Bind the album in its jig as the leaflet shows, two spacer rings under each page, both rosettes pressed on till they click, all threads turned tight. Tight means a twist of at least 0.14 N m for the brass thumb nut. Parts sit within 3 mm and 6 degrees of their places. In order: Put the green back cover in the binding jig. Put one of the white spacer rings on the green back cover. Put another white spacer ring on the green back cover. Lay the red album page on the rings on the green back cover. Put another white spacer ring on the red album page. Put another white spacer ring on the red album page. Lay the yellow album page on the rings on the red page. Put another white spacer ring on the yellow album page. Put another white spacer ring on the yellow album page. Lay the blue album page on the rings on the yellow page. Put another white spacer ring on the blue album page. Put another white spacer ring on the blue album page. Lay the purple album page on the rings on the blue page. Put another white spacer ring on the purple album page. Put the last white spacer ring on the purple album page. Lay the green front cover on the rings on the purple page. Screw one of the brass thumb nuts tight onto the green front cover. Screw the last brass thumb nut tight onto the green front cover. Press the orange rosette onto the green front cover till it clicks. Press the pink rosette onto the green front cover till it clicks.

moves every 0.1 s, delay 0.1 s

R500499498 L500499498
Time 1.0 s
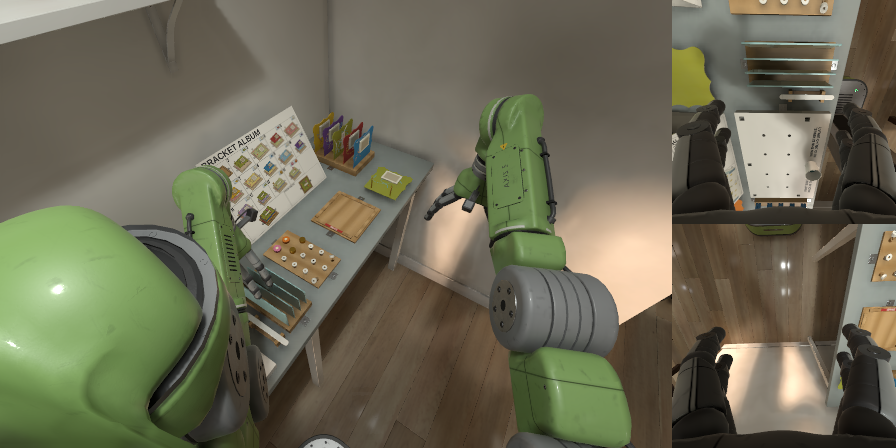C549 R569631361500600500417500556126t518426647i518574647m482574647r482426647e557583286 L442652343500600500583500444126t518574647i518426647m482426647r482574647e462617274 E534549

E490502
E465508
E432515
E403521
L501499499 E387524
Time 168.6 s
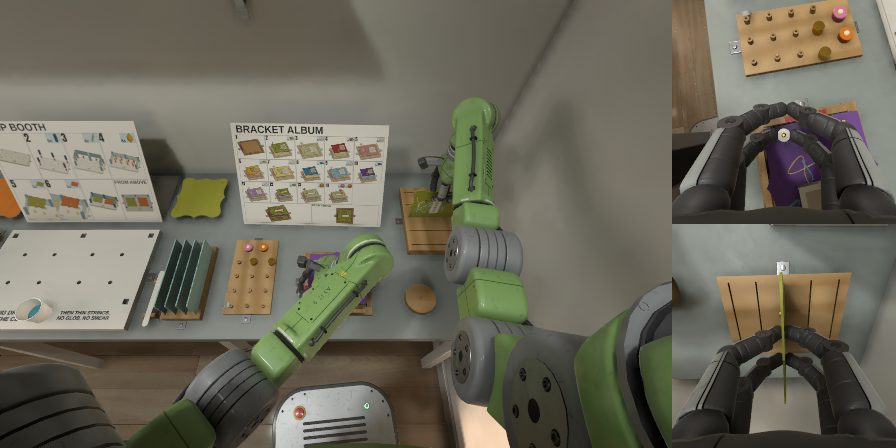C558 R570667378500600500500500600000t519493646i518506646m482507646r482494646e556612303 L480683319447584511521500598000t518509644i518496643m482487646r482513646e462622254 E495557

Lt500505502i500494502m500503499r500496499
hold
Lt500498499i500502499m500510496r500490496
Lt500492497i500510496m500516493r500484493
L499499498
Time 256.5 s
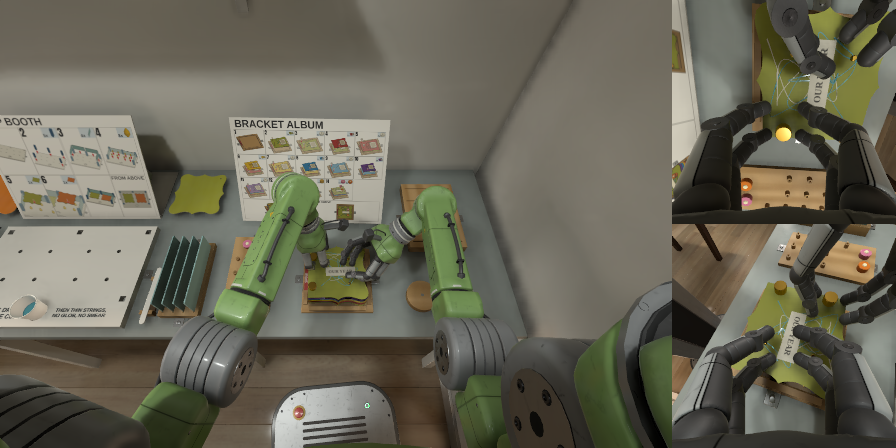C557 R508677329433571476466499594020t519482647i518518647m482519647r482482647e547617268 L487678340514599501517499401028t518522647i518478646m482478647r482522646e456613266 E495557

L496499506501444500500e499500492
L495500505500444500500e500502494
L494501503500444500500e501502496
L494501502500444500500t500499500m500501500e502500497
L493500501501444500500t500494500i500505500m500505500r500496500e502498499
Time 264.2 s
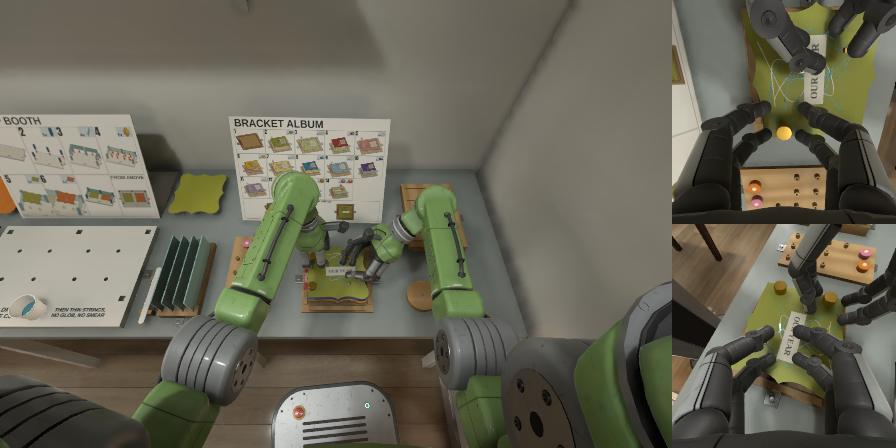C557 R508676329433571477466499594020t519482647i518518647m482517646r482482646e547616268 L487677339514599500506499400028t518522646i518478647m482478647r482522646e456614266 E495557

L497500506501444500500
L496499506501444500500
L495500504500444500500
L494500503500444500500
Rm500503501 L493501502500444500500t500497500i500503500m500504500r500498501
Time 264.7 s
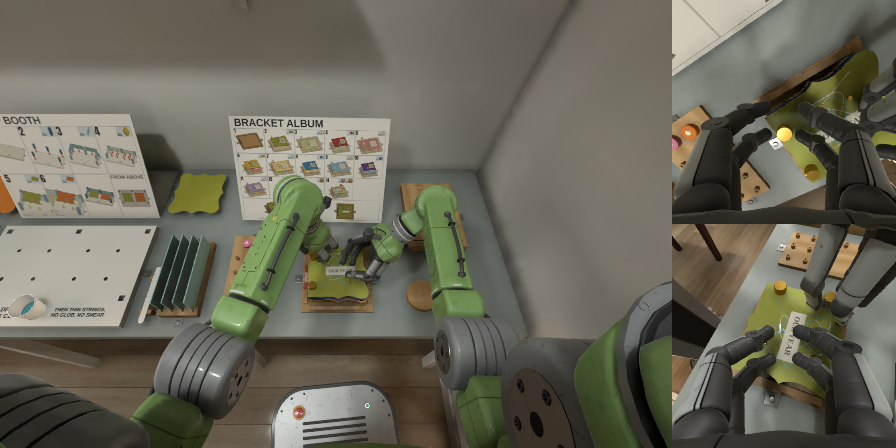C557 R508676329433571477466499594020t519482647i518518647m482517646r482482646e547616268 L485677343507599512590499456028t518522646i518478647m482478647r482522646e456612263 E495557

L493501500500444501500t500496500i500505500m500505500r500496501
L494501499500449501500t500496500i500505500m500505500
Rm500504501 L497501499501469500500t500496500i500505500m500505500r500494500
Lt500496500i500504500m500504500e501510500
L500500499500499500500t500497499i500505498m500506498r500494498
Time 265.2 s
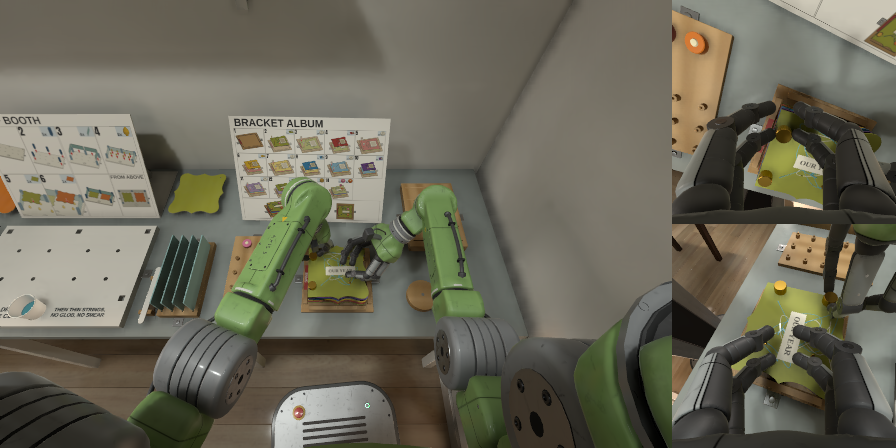C557 R508676329433571477466499594020t519482647i518518647m482518646r482482646e547616268 L482678343496599514594499534017t518517646i518484647m482483647r482517647e457609263 E495557

Lt500494497i500511495m500513494r500488494
Lt500490495i500516492m500519491r500481491
Rr500495503 Li500513494m500519491r500481491
Li500507497r500481492
L500499500500504500500t500499500i500501500m500514494r500485494
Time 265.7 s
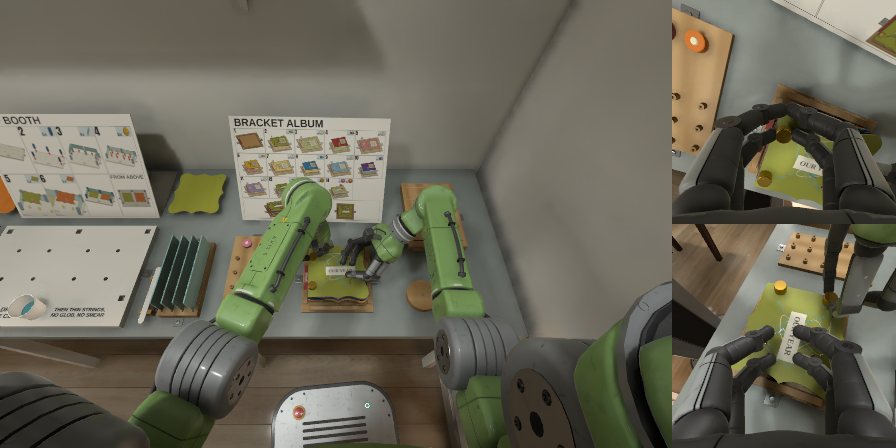C557 R508676329433571476466499594020t519482647i518518647m482518647r482482647e547616268 L482678343496599513594500534000t518509643i518496641m482485646r482516646e457610263 E495557

L503499500500523500500t500506503i500492504m500504499r500495499
Rm500503501r500495502 L505499500500544500500t500507503i500491504m500503499r500496499
L506499499500554500500t500503501i500496502m500507498r500493498
L507500498500557500500t500495498i500507497m500515495r500485494
Rm500502501 L506500496500557500500t500490496i500513494m500519492r500480491
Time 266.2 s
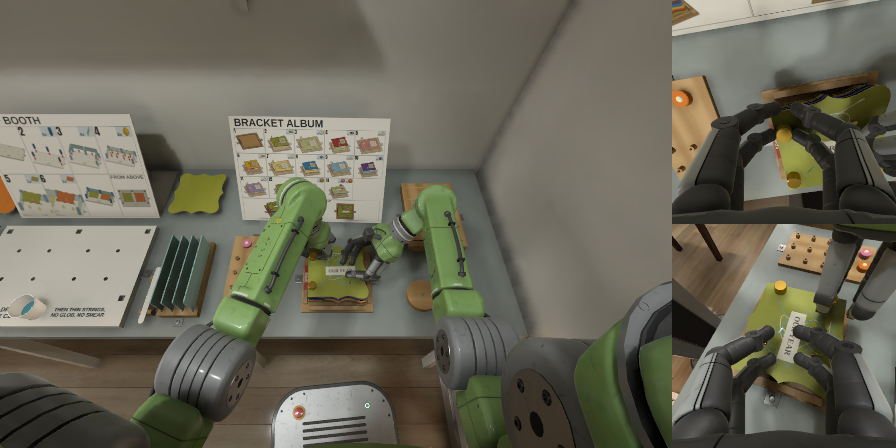C557 R508676329433571476466499594020t519482647i518518647m482519647r482482647e547616268 L484678343504599513595500470008t518514645i518490645m482484646r482517647e456612262 E495557

Rr500494502 L505499495500556500500
L504499494500556500500t500496498i500505497r500481492
L503500493499557500500t500503501i500496502m500509497r500490497
Rm500502501 L502500493499557500500t500507503i500491504m500503499r500496499
L500499492500556500500t500506502
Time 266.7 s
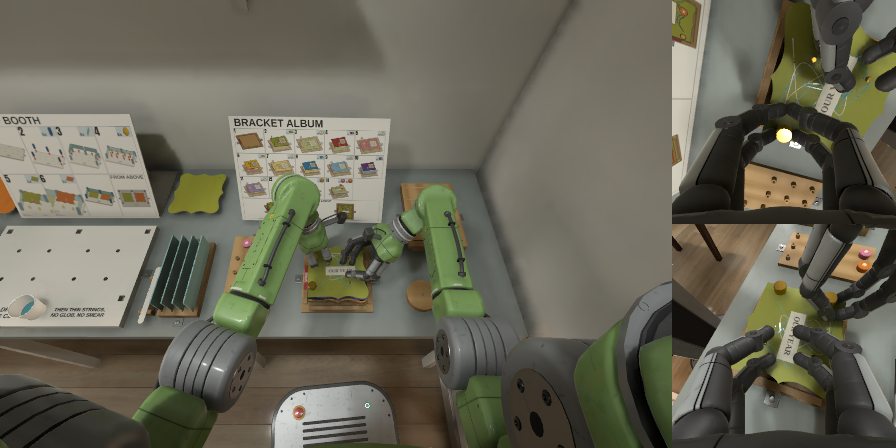C557 R508676329433571477466499594020t519482647i518518647m482519647r482482647e547616268 L487678339514599501509500400003t518512644i518493643m482484646r482517647e456614265 E495557

L498499492500556500500t500500499i500500499m500510496r500489496
Rm500502501 L497500493499556500500t500492497i500510495m500517493r500482493
L496500494499556500500t500491497i500513494m500519492r500481492
L495499494500557500500t500494498i500509496m500519492
Rm500502501r500495501 L494499495500556500500t500499499i500502499m500515494r500486494
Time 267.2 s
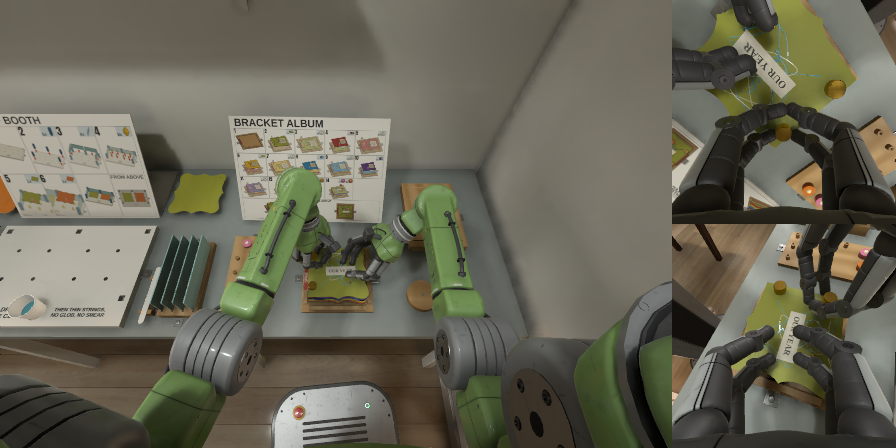C557 R508676329433571477466499594020t519482647i518518647m482518647r482482647e547616268 L486678336509599489424500435000t518509643i518496641m482484646r482515646e457615269 E495557

L494500497500556500500t500506502i500492503m500505498r500496498
L493500498500556500500t500507502i500491504m500504499r500497499
L492499499500556500500t500503501i500495502m500507498r500494498
L493499501500556501500t500495498i500506497m500515494r500486494
L493500503500556501500t500490496i500513494m500520491r500481492
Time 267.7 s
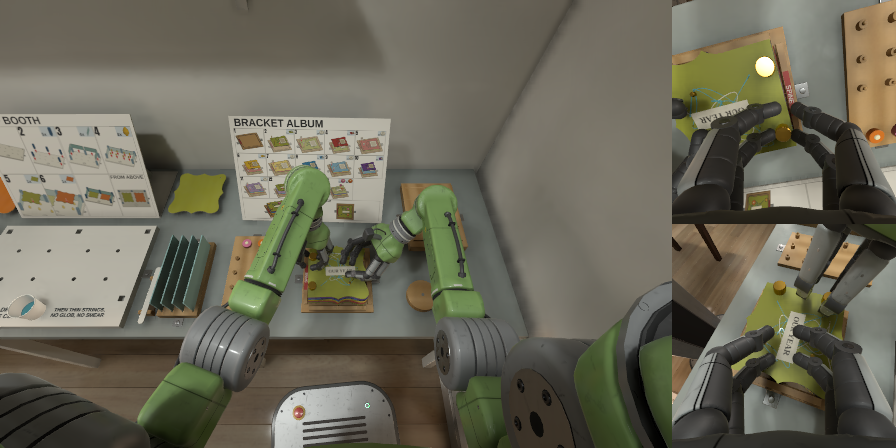C557 R508676329433571477466499594020t519482647i518518647m482518647r482481646e547616268 L481678335495599487406500534008t518514645i518490644m482483647r482516646e459618270 E495557

Rr500496502 L494500504500556500500
L495499505500556500500t500496499i500506498
L496499506500556500500t500503501i500497502m500510496r500491497
L497500506501556500500t500507503i500491504m500504499r500497499
Rr500496502 L498500507501556500500t500506502r500497499
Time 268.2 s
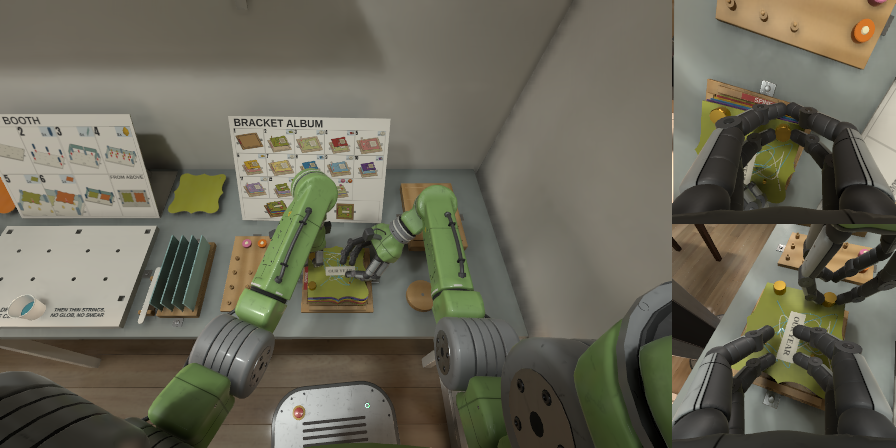C557 R508676329433571477466499594020t519482647i518518647m482518647r482482647e547616268 L479678338487599497484500599000t518510644i518495643m482483646r482515646e460624269 E495557

L500499507501556500500t500502501i500497501m500508498r500494498
L502499506500557500500t500501500i500497500m500505498r500496498
L504500505500553500500t500505501i500493501m500499500r500502500
L503500503501533500500t500508501i500489502m500495500r500505500
Lm500494501r500505501
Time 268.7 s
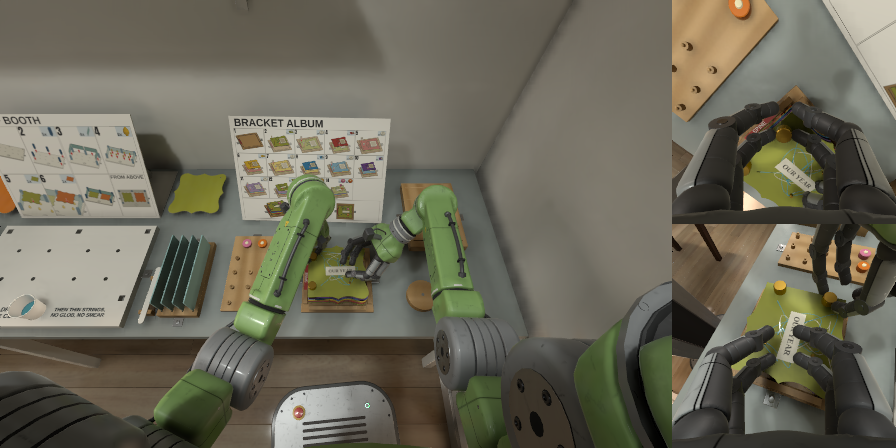C557 R508676329433571477466499594020t519482647i518518647m482518647r482482647e547616268 L480678342491599510574500567016t518517646i518485645m482482646r482518646e458631266 E495557

Lr500504500
Rm500502500 L500500500500500500500m500498500r500502500
hold
L499499499500496500500
L498498497500476500500
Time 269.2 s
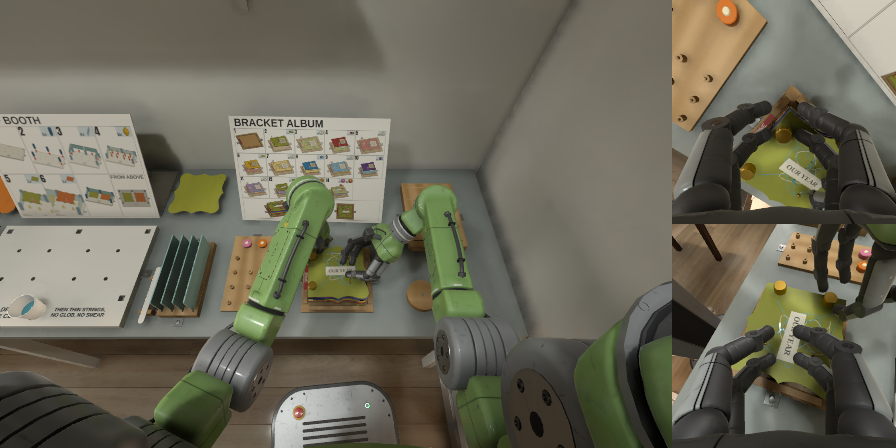C557 R508676329433571477466499594020t519482647i518518647m482519646r482482647e547616268 L480678342491599511576500565028t518522646i518478647m482478647r482522646e458631265 E495557

Rm500501501 L497498495500455500500
L497498494500446500500
L498499493500444500500
L500500492500444500500
L501500492500444500500
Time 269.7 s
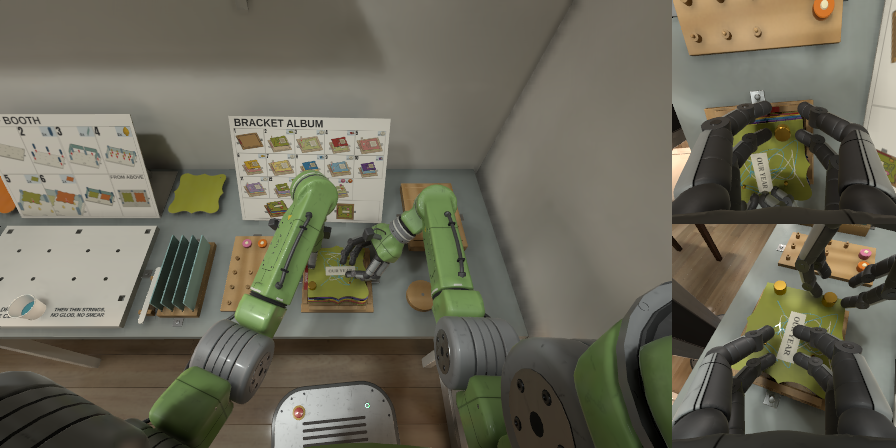C557 R508676329433571476466499594020t519482647i518518647m482519647r482482647e547616268 L479677339486599501500499600028t518522646i518478647m482478647r482522646e459626268 E495557

L502499493500443500500
Rm500501501 L504499493500443500500
L505499494500444500500
L506500496500444500500
Rm500501500 L506500498500444500500
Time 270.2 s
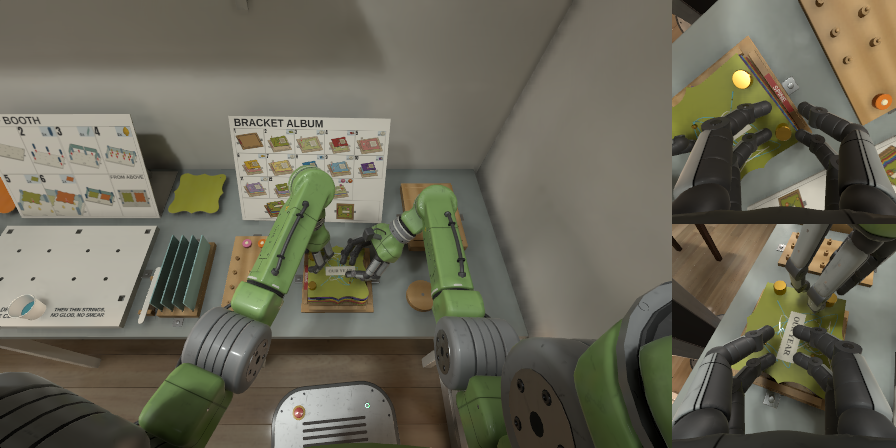C557 R508676329433571477466499594020t519482647i518518647m482518647r482482647e547616268 L481677335492599488413499549028t518522646i518478647m482478647r482522646e459618270 E495557

Rr500496501 L507500498500444499500
L507500500500444499500e496495499
L507499502500443500500
Rm500500501 L506500503500443500500
L506500504500444500500
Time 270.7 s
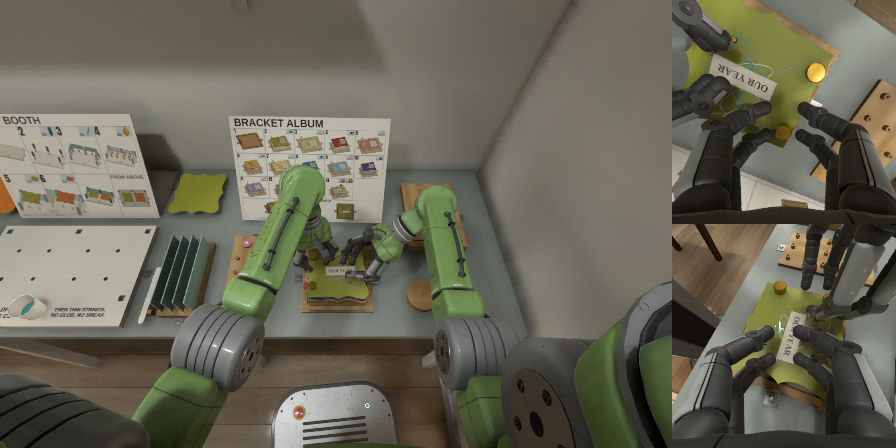C557 R508676329433571477466499594020t519482647i518518647m482518646r482481646e547616268 L485677335507599488415499448028t518522646i518478647m482478647r482522646e458614270 E495557

L504500505500444500500
Rr500497502 L503499506500444499500
L501499506501444500500
L500500507501444500500
L499500507500444500500
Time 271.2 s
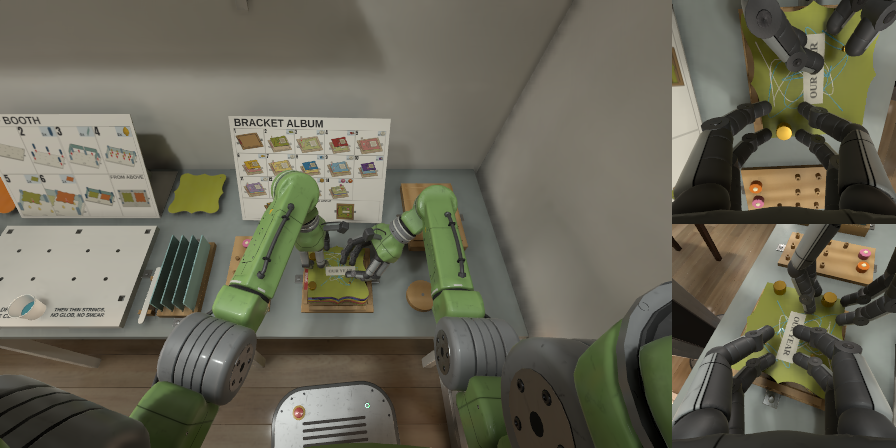C557 R508676329433571477466499594020t519482647i518518647m482518647r482481647e547616268 L487677339514599500504500400028t518522646i518478647m482478647r482522646e456611266 E495557

L498500506500444500500
L496500505500444500500
L495499505501444500500
L494500503501444500500
L493501501500444500500t500498500i500503500m500503500r500497500
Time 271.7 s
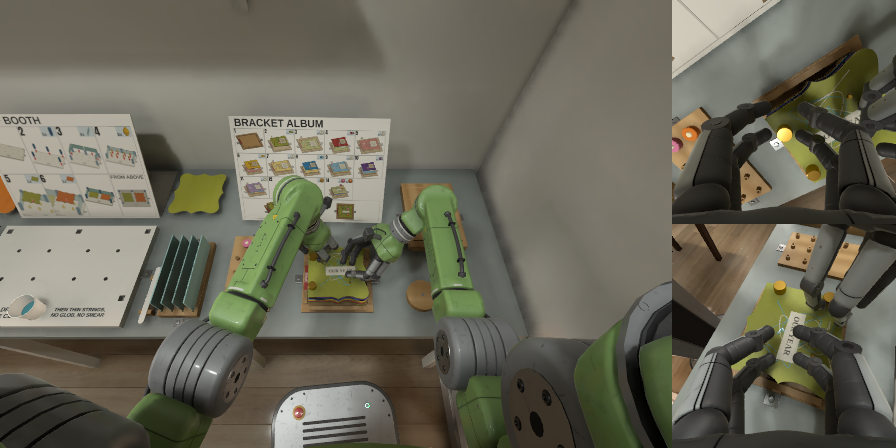C557 R508676329433571477466499594020t519482647i518518647m482518647r482482647e547616268 L485677343507599512589499455028t518522646i518478647m482478647r482522646e456608263 E495557

Rm500501500r500497502 L492502500500444500500t500496500i500505500m500505500r500495500
L494501500500448501500t500496500i500505500m500505500
L496501499500467501500t500496500i500505500m500505500r500495500
Lt500496500m500504500r500496500
L500500499500498500500t500499500i500503499m500503499r500497499
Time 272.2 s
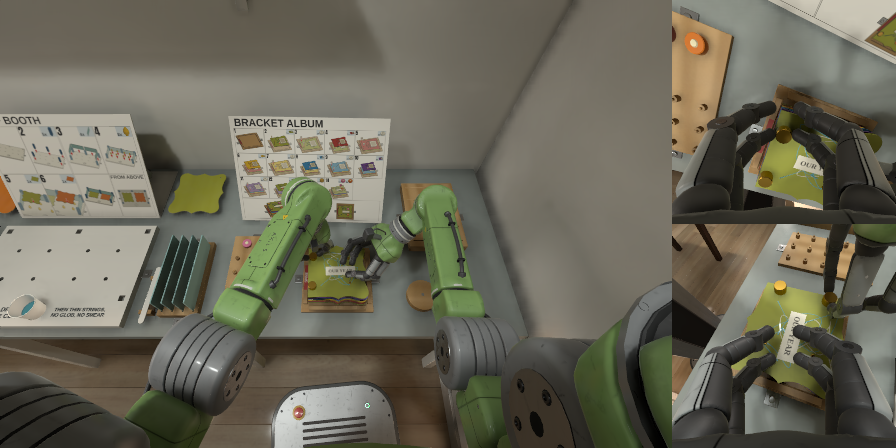C557 R508676329433571477466499594020t519482647i518518647m482519647r482482647e547616268 L481678343495599513594500534016t518516646i518485647m482483647r482518647e457605264 E495557

Lt500496498i500508496m500509496r500491496
Rm500499500 Lt500491496i500514494m500516493r500484493
Rr500497501 Lt500490495i500515493m500519492r500481492
Lt500493497e498525496
Li500506497
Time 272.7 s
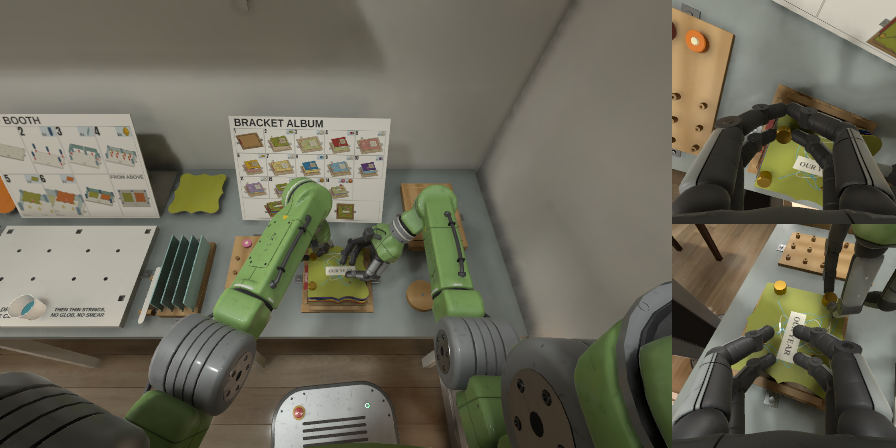C557 R508676329433571476466499594020t519482647i518518647m482518646r482482646e547616268 L481678343495599513594500534000t518509643i518496641m482484646r482516646e457605264 E495557

Lt500497499i500505498
L502499500500513500500t500503501i500497502m500509497r500491497
L505499500500535500500t500507503i500491504m500503499r500497499
L507499499500551500500t500506502
L507500498500556500500t500499499i500501499m500511496r500490496
L506500497500556499500t500491497i500511495m500518493r500482493
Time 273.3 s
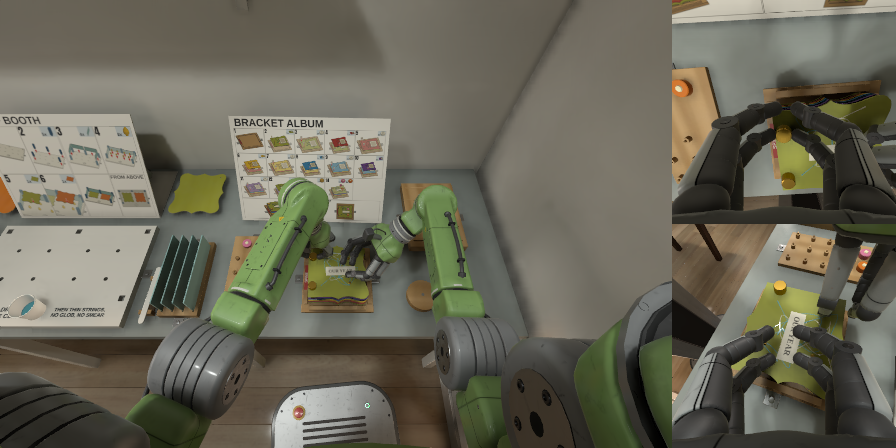C557 R508676329433571477466499594020t519482647i518518647m482518646r482482646e547616268 L484678343503599514598500480009t518515645i518489645m482484646r482517646e457607263 E495557

L506500496500556499500t500491496i500513494m500519492r500481492
L505500495500556500500i500508496
Rr500498502 L504499493500557500500t500499499i500502499m500514494r500486494
L502499493500557500500t500506503i500492504m500504499r500496499
L501500493500556500500t500507503i500491504m500503499r500497499
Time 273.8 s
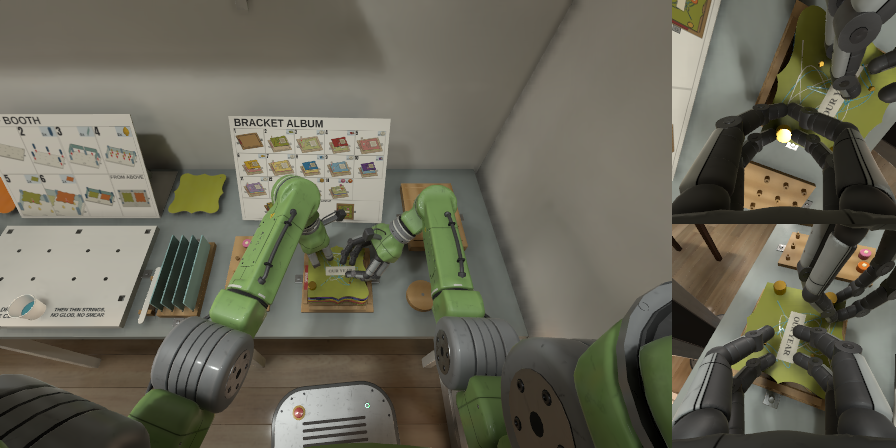C557 R508676329433571477466499594020t519482647i518518647m482518647r482482647e547616268 L487678340514599503520500402000t518510644i518495642m482484646r482516646e456610265 E495557

L499499492500556500500t500503501i500495502m500506498r500493498
Rm500499500 L497500492499556500500t500495498i500507497m500514495r500485495
L496500493499556500500t500490496i500513494m500519492r500481492
L495499494500557500500
L494499495500557500500t500496498i500506497
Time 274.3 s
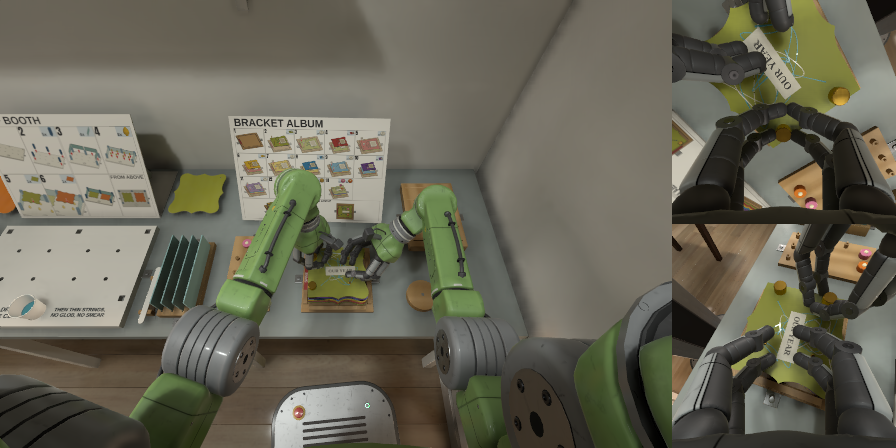C557 R508676329433571476466499594020t519482647i518518647m482519647r482482647e547616268 L486678336510599490432500427000t518509643i518496642m482484646r482515646e457611268 E495557

L493500497500556500500t500503501i500497501m500510496r500491497
Rm500498500 L493500498500556500500t500507502i500491503m500503499r500498499
L493499499500556500500t500506502
L493499501500556501500t500499500i500501500m500511496r500490496
Rr500497501 L493500502500556501500t500492497i500511495m500518492r500483493
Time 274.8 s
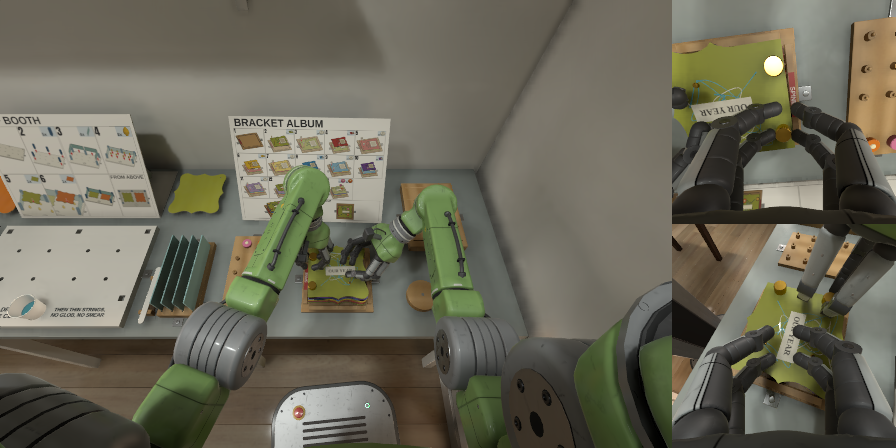C557 R508676329433571477466499594020t519482647i518518647m482518647r482482647e547616268 L482678335497599486403500524009t518515645i518489644m482483646r482517646e459614271 E495557

L494500504500556500500t500491496i500513494m500519491r500482492
L495500505500556500500i500508496m500519492
L496499506500556500500t500499500i500501500m500515495r500486495
L497499506500556500500t500506503i500492504m500505499r500497500
L499499507501556500500t500506503i500491504m500504499r500498500
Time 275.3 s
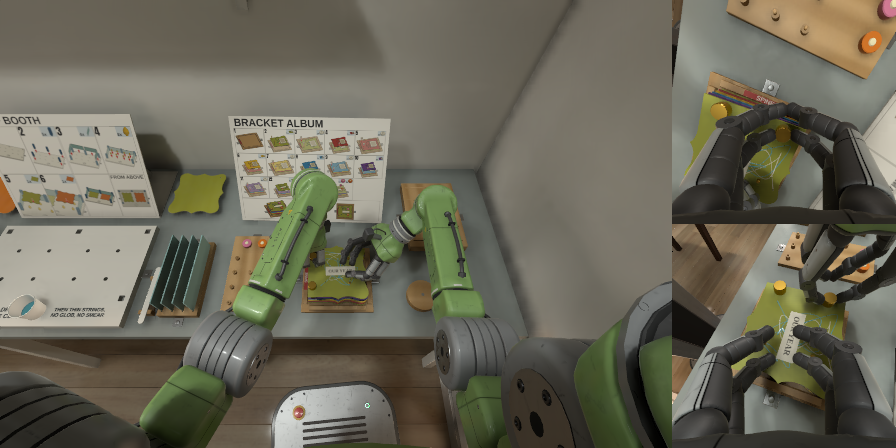C557 R508676329433571477466499594020t519482647i518518647m482518647r482481647e547616268 L479678338486599496473500596000t518510643i518496642m482483646r482515646e460620269 E495557

Rr500498501 L500500507501557500500t500503501i500496502m500507498r500494498
L502500506500557500500t500501500i500498500m500506498r500495498
L503500506500556500500t500503500i500495501m500502499r500499499
L503500504500543500500t500507501i500490502m500497500r500504500
L501500502500521500500t500507501i500489502m500495500r500506500
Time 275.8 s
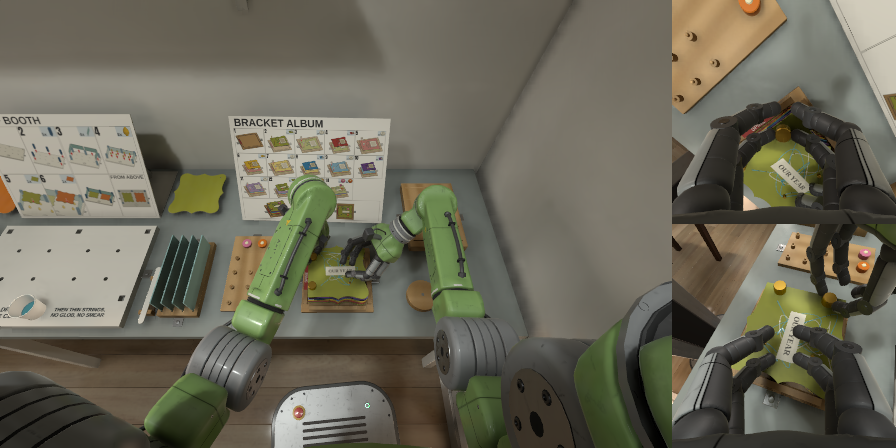C557 R508676329433571477466499594020t519482647i518518647m482518647r482481647e547616268 L480678342490599510573500568016t518517646i518485646m482482646r482518646e458628265 E495557

Lt500505501m500495500r500506501
Lm500497500r500503500e500521502
hold
Rr500499501 Lr500501500e501521502
Le501520502
L500500499
Le500521502
Rm500499499 L500500499500501500500
hold
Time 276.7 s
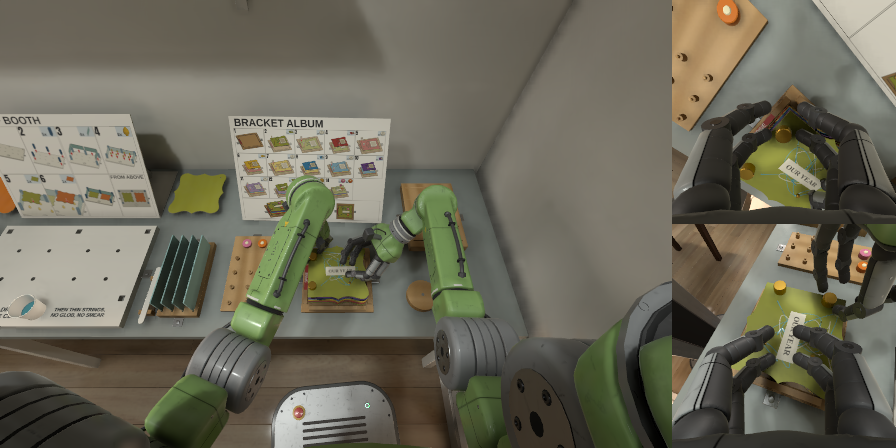C557 R508676329433571477466499594020t519482647i518518647m482518647r482481647e547616268 L480678342491599511576500565028t518522647i518478647m482478646r482522646e458628265 E495557

Le501521502
hold
Rr500498502
Rm500500501 L500500499500496500500r500500501
L498499497500476500500
Rm500501501 L497498495500455500500
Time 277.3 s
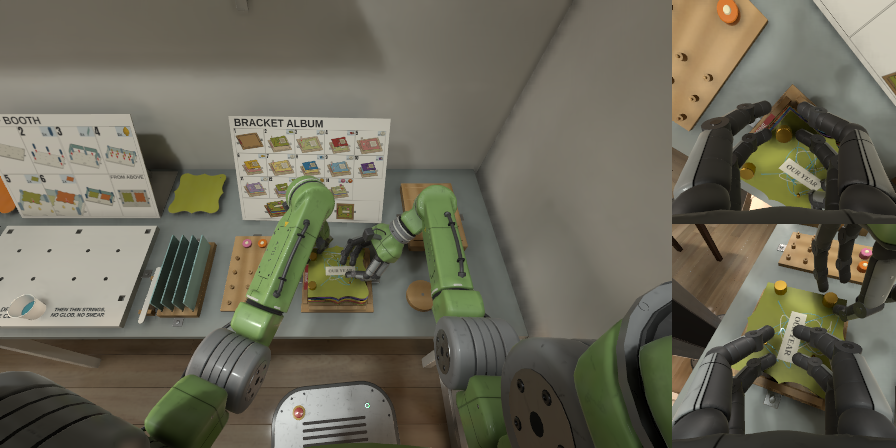C557 R508676329433571476466500594020t519482647i518518647m482517646r482483646e547616268 L480678342491599511575500566028t518522647i518478647m482478646r482522646e458628265 E495557

L497498494500446500500
Rr500497502 L498498493500444500500
L499499492500443500500r500500499
Rm500502501 L501500492500443500500
L502500493500444501500
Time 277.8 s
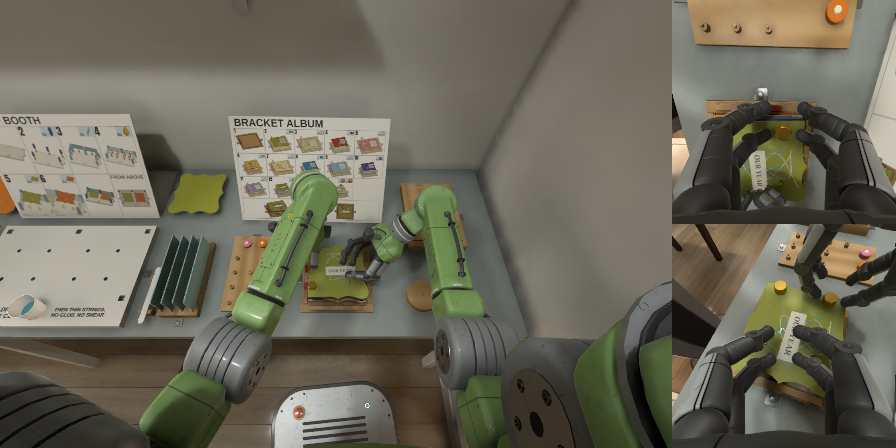C557 R508676329433571476466500594020t519482647i518518647m482517646r482482647e547616268 L479677338487599499489500599028t518522647i518478647m482478646r482523647e459621268 E495557

L504499494500444500500
L505499495500444500500
L505500496499444500500
Rm500503501r500496502 L506500497500444500500
L507500499500443500500
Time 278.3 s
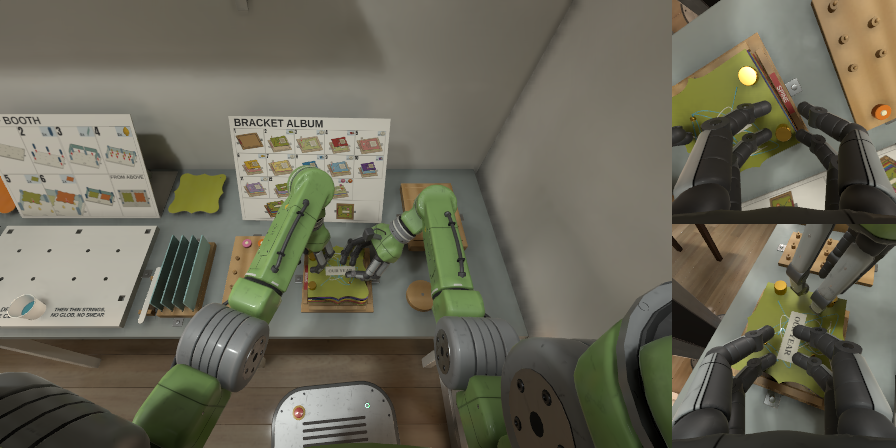C557 R508676329433571476466500594020t519482647i518518647m482517646r482483647e547616268 L481677335494599487408499540028t518522647i518478647m482478646r482523646e459613271 E495557

L507500500500443500500
L507499502500444500500
L506500503500444499500e496498495
Rm500504501 L506500504500444499500
L504500505500444500500
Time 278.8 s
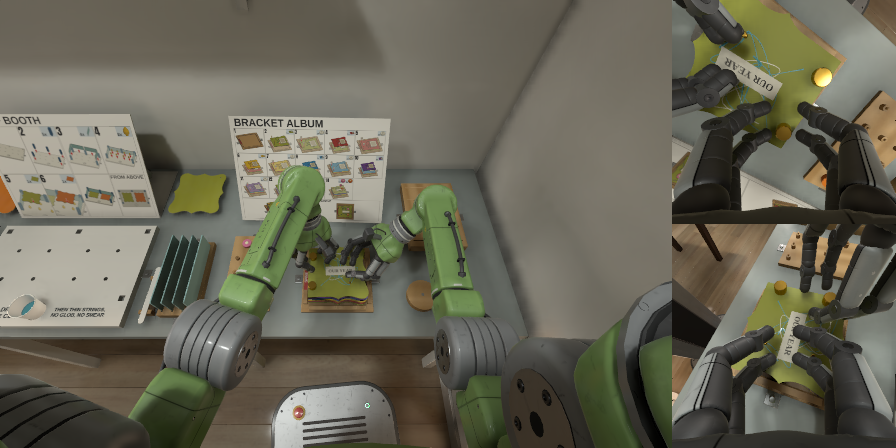C557 R508676329433571476466500594020t519482647i518518647m482517646r482482647e547616268 L485677336508599489421499439028t518522647i518478647m482478646r482523646e457609270 E495557

Rr500495502 L503499506500444500500
Rm500504501 L501500507501444500500
L500500507500444500500
L499500506500444500500
Rm500504501 L497500506501444500500
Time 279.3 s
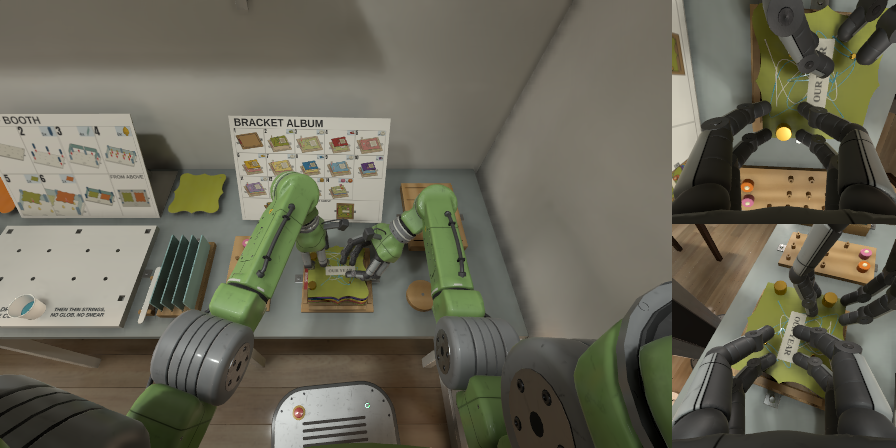C557 R508676329433571476466499594020t519482647i518518647m482518646r482482647e547616268 L487677340514599501515499401028t518522647i518478647m482478646r482523646e456607266 E495557

L496500505501444500500
L495499505500444500500
L494500503500444500500
L493501502500444500500t500497500i500503500m500502500r500498500
Rr500494501 L493502500500444500500t500495500i500505500m500505500r500496500
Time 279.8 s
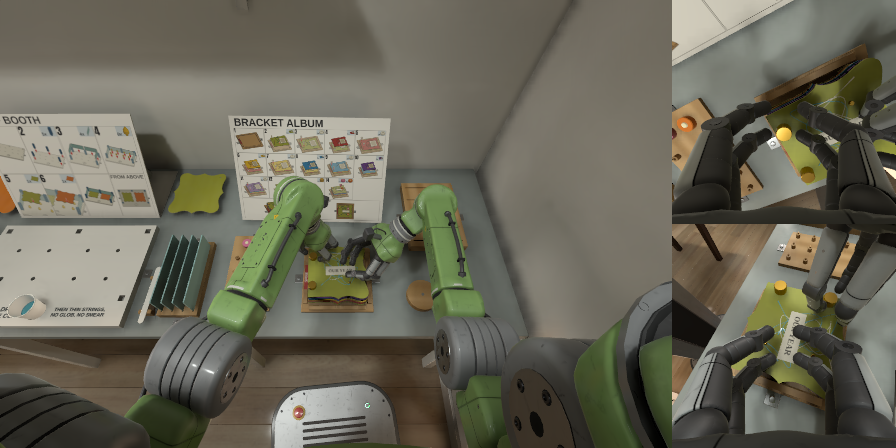C557 R508676329433571476466499594020t519482647i518518647m482518646r482482647e547616268 L484677343506599513593499464028t518522647i518478647m482478646r482523646e456606263 E495557

L494501500500448501500t500495500i500505500
L496501499500467501500t500495500i500505500m500505500r500496500
Rr500495502 Li500504500m500504500r500496500e499524497
Lr500496500e498525496
Rm500504502 L500500499500500500500t500498499i500503499m500503499r500498499
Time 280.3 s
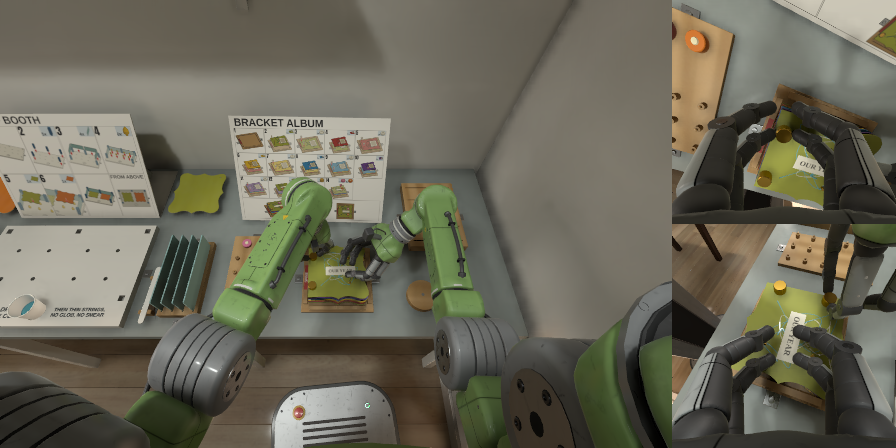C557 R508676329433571477466499594020t519482647i518518647m482518646r482482646e547616268 L481678343495599513594500534015t518515647i518484647m482483647r482518646e457605263 E495557

Lt500495498i500508497m500509497r500492497
L500501500500504500500t500491496i500513494m500514494r500487495
L503500500500524500500t500491496i500513494m500516493r500485494
Rr500495503 L506500500500545500500t500495498i500507497m500514494r500486495
L507500499500554500500t500507503i500491504m500501501r500497501
